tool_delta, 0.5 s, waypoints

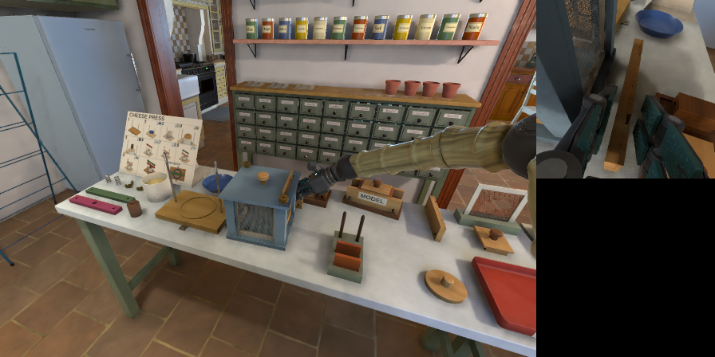R 95 520 774, -79 59 19, 29 9 95, 31. Base. Camera 581, 0 51 86, 100 0 0

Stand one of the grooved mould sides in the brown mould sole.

R500500500500500500477 B500500501
